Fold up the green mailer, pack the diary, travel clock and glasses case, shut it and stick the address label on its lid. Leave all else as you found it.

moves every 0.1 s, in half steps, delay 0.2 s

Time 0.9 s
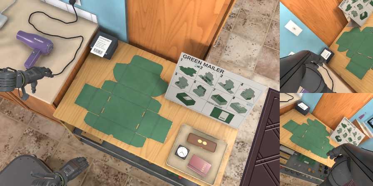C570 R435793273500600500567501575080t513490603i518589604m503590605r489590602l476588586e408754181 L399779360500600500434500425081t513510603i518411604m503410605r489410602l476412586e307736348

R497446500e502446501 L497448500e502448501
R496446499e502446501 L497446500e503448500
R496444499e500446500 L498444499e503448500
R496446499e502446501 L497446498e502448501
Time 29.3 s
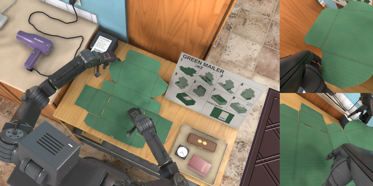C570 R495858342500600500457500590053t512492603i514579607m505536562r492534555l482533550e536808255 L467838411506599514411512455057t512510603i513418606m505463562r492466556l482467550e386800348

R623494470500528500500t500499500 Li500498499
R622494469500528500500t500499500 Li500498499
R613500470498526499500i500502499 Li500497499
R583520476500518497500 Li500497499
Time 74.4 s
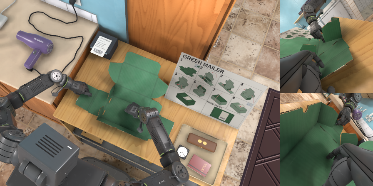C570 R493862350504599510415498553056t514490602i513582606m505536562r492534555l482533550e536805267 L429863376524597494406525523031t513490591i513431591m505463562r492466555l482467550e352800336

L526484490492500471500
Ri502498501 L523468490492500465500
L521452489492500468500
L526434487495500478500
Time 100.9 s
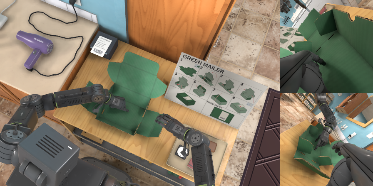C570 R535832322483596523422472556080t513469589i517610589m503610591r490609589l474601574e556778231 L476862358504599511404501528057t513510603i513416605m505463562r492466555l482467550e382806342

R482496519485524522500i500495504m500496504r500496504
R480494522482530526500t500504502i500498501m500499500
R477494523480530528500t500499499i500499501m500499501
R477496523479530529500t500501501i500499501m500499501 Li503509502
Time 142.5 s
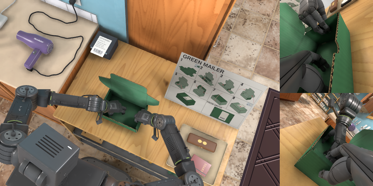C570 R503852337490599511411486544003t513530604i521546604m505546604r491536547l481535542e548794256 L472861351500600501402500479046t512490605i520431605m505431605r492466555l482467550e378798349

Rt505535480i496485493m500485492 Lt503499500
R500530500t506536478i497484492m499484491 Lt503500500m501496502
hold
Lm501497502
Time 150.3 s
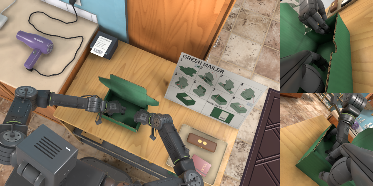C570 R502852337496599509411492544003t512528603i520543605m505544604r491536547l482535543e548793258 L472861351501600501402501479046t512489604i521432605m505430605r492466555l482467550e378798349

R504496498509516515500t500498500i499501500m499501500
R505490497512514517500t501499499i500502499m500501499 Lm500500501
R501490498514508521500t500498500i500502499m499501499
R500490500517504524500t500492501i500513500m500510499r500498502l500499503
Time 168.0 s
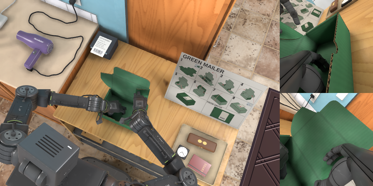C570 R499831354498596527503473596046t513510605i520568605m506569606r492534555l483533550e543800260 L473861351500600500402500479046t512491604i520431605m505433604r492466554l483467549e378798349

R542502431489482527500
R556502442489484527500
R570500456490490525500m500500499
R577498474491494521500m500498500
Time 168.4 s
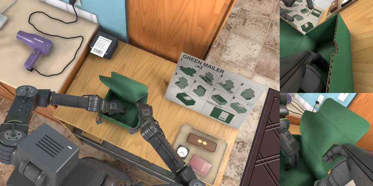C570 R503831342483596520496479598046t513510605i520568605m505571606r492534555l483533550e551790249 L473861351500600500402500479046t512491604i520431605m505433604r492466554l483467549e378798349

R558498487496498515500m500498500
R532498495
hold
hold
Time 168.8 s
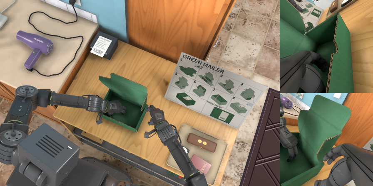C570 R514831337471594516494482598046t513510605i520568605m505569605r492534555l483533550e557779241 L473861351500600500402500479046t512491604i520431605m505433604r492466554l483467549e378798349

R499500502
hold
R492502497497494495500 L493502499
R482508488496482486500 L494468501
R469512481495472478500 L494432501
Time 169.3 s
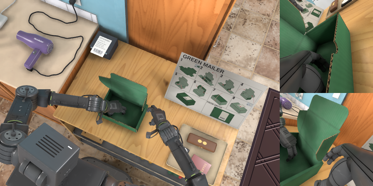C570 R515831337470594516494482598046t513510605i520568605m505569605r492534555l483533550e557778240 L473861351500600500402500479046t512491604i520431605m505433604r492466554l483467549e378798349

R461512475493466474500 L494402498t500501500m500499500r500500501l500500501
R458512472492466471500 L483396492
R458514472492466471500 L469406488
R459516475492466471500 L447422486
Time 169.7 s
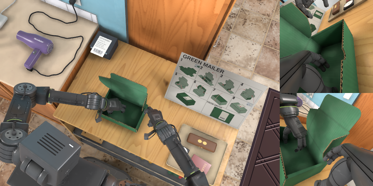C570 R511833335478597509480486597046t513510605i520568605m505569605r492534555l483533550e557778242 L472853351500600500402500479045t512489604i520432605m505432605r492466555l483467549e376794351

R460516476492466471500 L424444486
R445516489493472477500 L403458503497496495500e400452487
R421512516496482486500 L388466529488488486500
R403516546 L383472558482480478500
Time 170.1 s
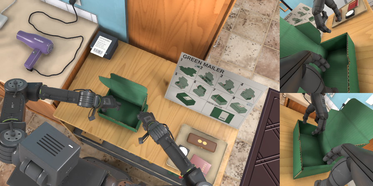C570 R505836330494600502460496591046t513510605i520568605m505569606r492534555l483533550e556780246 L465839349500600501402500479046t512490604i520432605m505431605r492466555l482467550e368788353

R403526574 L382476578477476474500
R425548579 L393482594475478473500
R454578565e449550567 L404488608477480474500
R479600539 L433492613480478474500
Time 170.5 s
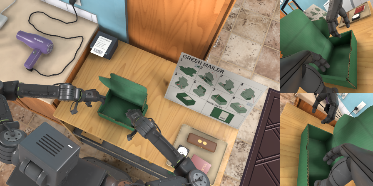C570 R491839336500600499452501588046t513510605i520568605m505569606r492534555l483533550e551788259 L447834356510599493405508470046t512490604i520432605m505431605r492466555l482467550e347778347

R494608518 L473494611485470478500
R499596504 L509494604486464479500
R503576500 L536498597488458483500e542520528
R504550498 L539498577491464485500e542516528
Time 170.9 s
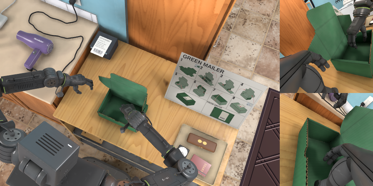C570 R485853345500600499452501588046t513510605i520569605m505569606r492534555l483533550e543797268 L435832375526595483412517456046t512490604i520432605m505431605r492466555l482467550e339771343

R502526497 L528498545495476491500
hold
hold
Rm500501500
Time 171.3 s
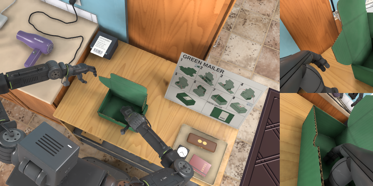C570 R485861346500600500452500588046t513509604i520568605m505568605r492534555l483533550e540799268 L440831389538591483424521438046t512490604i520432605m505431605r492466555l482467550e344774347

hold
Rm500502501
Rt500502500
hold
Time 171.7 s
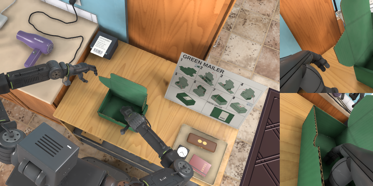C570 R485861346500600500452500588046t512509604i520568605m505568605r492534555l483533550e540800268 L441831389539591484425521437046t512490604i520432605m505431605r492466555l482467550e345774347

L503500500
Rm500503501
hold
L501500498
hold
Rt500503501
L504500498
L516500492
Rm501503501 L530498485
L542498479
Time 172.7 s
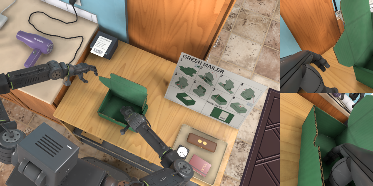C570 R485861345500600500452500588046t512510604i520569605m505568605r492534555l483533550e540800268 L441832389539591484425521437046t512490604i520432605m505431605r492466555l482467550e345774347

L542498472
Rm501504501 L523498455500500503500
Rt500503500 L500498436502502504500
Ri501500501m500504502 L485498422502504507500
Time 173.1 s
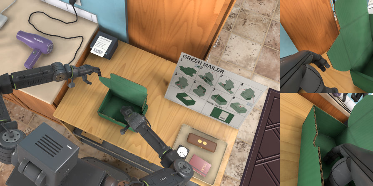C570 R485861346500600499453501588046t513510605i520569605m505568605r492534555l483533550e540800268 L447832386539591484425521437046t512490604i520432605m505431605r492466555l482467550e348776349

L487498416504504508500
L506498415507504511500
L528498420510504513500
Ri500501500m500505501 L552498434514502511500
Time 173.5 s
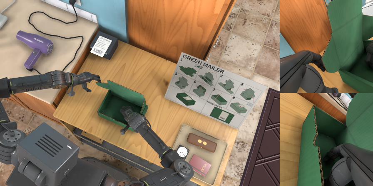C570 R485861346500600500453500588046t513510605i520568606m506568605r492534555l483533550e540800268 L445831375536592485424519438047t512490604i520430605m505431605r492466555l482467550e343776345

L571498452520500511500
Ri500501499 L584498475523494510500
L587500493524490509500t500500501i501500501
L583500512524486509500e591552521
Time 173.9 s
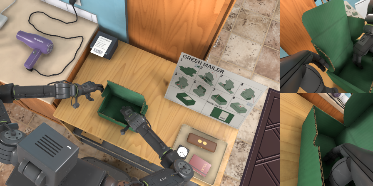C570 R485861345500600500453500588046t513510605i520569606m505568605r492534555l483533550e540800268 L451831364529595492422519440046t512490604i519432605m505431605r492466555l482467550e347783345

L577502522524482509500e590544518
Ri500499500 L569502532524482509500
L561502533522482507500
L541500525516488505500
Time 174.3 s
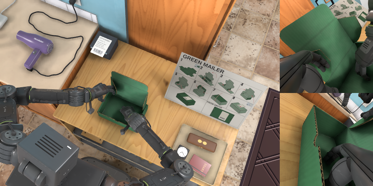C570 R485861345500600500452500588046t512510605i520569605m505568605r492534555l483533550e540800268 L465831365524597507426523437046t512490605i520432606m505433605r492466555l482467550e361792347

L518500512508494503500m500497501
L485500490496506499500
L457500474485514496500m501495501
Rt500502500 L435500466478520493500i500500499
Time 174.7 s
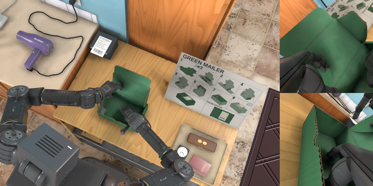C570 R485861345500600500452500588046t513510604i520568605m505569605r492534555l483533550e540800268 L472831369520596518430527434045t512490605i520432606m505434605r492466555l482467550e371796348

L424500470473520492500m500497500
L420500485472518490500
L419500502472516490500
L420500524475512490500m500500499
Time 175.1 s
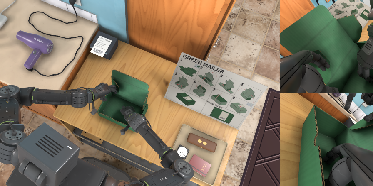C570 R485861345500600500452500588046t513510604i520568605m505569605r492534555l483533550e540800268 L464831364525597507425523438047t512490605i520432605m506430606r492466555l482467550e360792347

L429500538479508491500m500502500
L450500534
L475498521492500497500
Rm501504502
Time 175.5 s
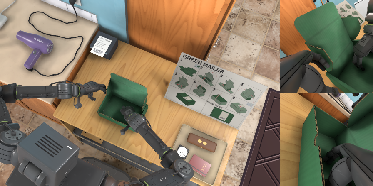C570 R485861345500600500452500588046t513510604i520568605m505569605r492534555l483533550e540800268 L451831366530595491422519441047t512490605i520432605m506430605r492466555l482467550e346782345

hold
Ri500501501 L500500500
hold
Rt500502501
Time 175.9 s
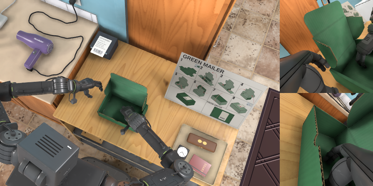C570 R485861345500600500452500588046t513510604i520568605m505569605r492534555l483533550e540800268 L448831368531594488422518440047t512490605i520432605m506431606r492466555l482467550e344779345

Ri500501500
hold
hold
R501492496 L489508491509510495500
R501464496t499501500 L481516482518520486500
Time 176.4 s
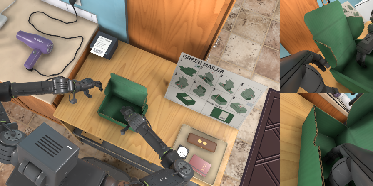C570 R485861345500600500453500588045t513510605i520568606m505569605r492534555l483533550e540800268 L448831368531594488422518440047t512490605i520432605m506431606r492466555l482467550e344779344

R501436498 L471522475525528481500
R500416497t500499500m499499500 L468522470527530478500
R500412490m499497499 L468520470529530480500
R504416482 L470524471529530480500
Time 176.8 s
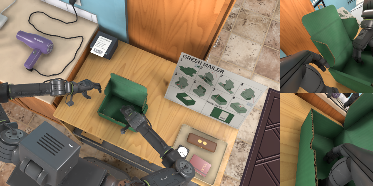C570 R485857346500600500453500588047t512511605i520569606m506572607r492534555l483533550e542798267 L445833367535593492418527449047t512490605i520432605m506431606r492466555l482467550e341778342

R514430470m500498499 L471524472529530480500
R525446456t500499499 L471524472528530481500
R535460443 L471524472526530480500
R538470439 L473522473525528481500
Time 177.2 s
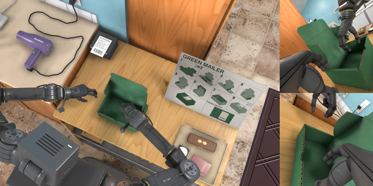C570 R486843343500600500453500588046t513511605i520569606m505570606r492534555l483533550e546793266 L440837363546589500415544470047t512490605i520432605m506431606r492466555l482467550e336775339

R529482454 L482516478518520486500
R515492474 L490508487
hold
hold
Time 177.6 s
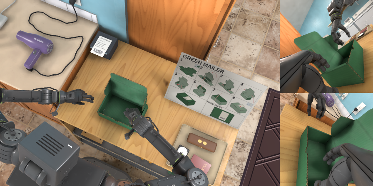C570 R492837334500600500453500588046t513510604i520569606m505569606r492534555l483533550e552788257 L436840359556583505418556491047t512490605i520432605m506431606r492466555l482467550e336773339

hold
hold
hold
hold
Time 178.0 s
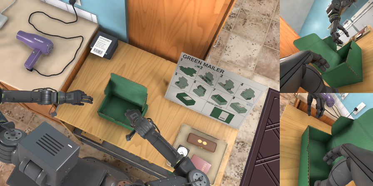C570 R492837333500600500453500588046t513510604i520569606m505569606r492534555l483533550e552787256 L436841359557582505418557493047t512490605i520432605m506431606r492466555l482467550e336773339

R501498496 L501498496
hold
hold
R502500497
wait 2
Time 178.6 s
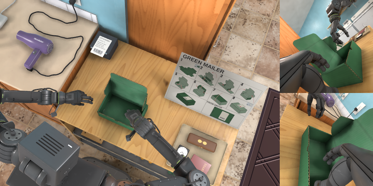C570 R492836333500600500453500588046t513510604i520569606m505569606r492534555l483533550e552787256 L436840358557582505418557493047t512490605i520432605m506431606r492466555l482467550e336773339

hold
R500494497e502490504 L500494497
R498482499e502478504 L500482497e500486497
R498462499e502462504 L500464497e500468497
R498446499e500450503 L498448499e498454499
